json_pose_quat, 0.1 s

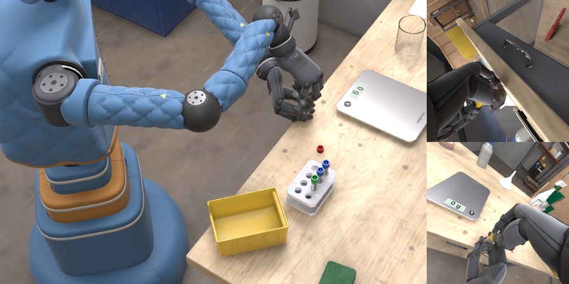R 648 -226 90, 3 0 -100, 58 -81 2, 0, tips 17 42 121, 24 56 124, 6 56 124, -14 42 56. L 657 -226 22, 85 -48 -21, 51 84 19, 0, tips 25 -45 121, 25 -61 123, 6 -32 84, -13 -48 117. Camera 314 -1375 1409, 5 62 -78, 98 -17 -7
{"right": {"position": [0.648, -0.226, 0.090], "rotation": [0.005, 0.952, 0.305, 0.016], "gripper": 0.000, "thumb": [0.017, 0.042, 0.121], "index": [0.024, 0.056, 0.124], "middle": [0.006, 0.056, 0.124], "ring": [-0.014, 0.042, 0.056]}, "left": {"position": [0.657, -0.226, 0.022], "rotation": [0.619, 0.269, 0.731, -0.098], "gripper": 0.000, "thumb": [0.025, -0.045, 0.121], "index": [0.025, -0.061, 0.123], "middle": [0.006, -0.032, 0.084], "ring": [-0.013, -0.048, 0.117]}}

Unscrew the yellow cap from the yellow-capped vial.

{"right": {"position": [0.643, -0.227, 0.067], "rotation": [0.001, 0.952, 0.306, 0.000], "thumb": [0.020, 0.059, 0.114], "index": [0.023, 0.047, 0.120], "middle": [0.006, 0.045, 0.119]}, "left": {"position": [0.666, -0.228, 0.023], "rotation": [0.608, 0.267, 0.741, -0.096], "thumb": [0.026, -0.061, 0.113], "index": [0.024, -0.049, 0.119], "middle": [0.006, -0.038, 0.094], "ring": [-0.012, -0.039, 0.112]}}
